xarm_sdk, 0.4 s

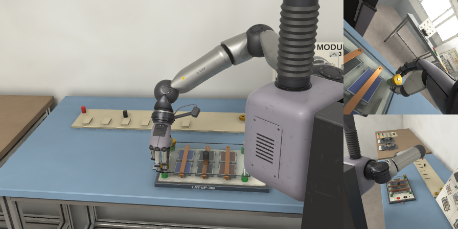R 396 53 58, 0 2 -100, -57 82 2, 27, tips 12 19 104, 20 58 105, 5 59 105, -8 37 47. Base. Camera -361 642 694, 69 -57 -45, -65 -75 -5
arm.set_servo_cartesian([395.7, 52.7, 57.7, 179.1, 0.4, -145.5])
arm.set_gripper_position(280)
arm.move_thumb(12.3, 19.3, 104.4)
arm.move_index(20.0, 57.6, 105.2)
arm.move_middle(5.4, 59.4, 105.5)
arm.move_ring(-8.4, 36.5, 46.9)
base.move(0.0, 0.0, 0.0)

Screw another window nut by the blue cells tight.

arm.set_servo_cartesian([396.3, 53.8, 57.7, 178.7, 0.0, -86.6])
arm.set_gripper_position(332)
arm.move_thumb(12.3, 17.3, 104.4)
arm.move_index(19.9, 60.8, 105.1)
arm.move_middle(5.4, 61.3, 105.5)
arm.move_ring(-8.4, 34.2, 53.8)
base.move(-0.2, -0.1, 0.0)
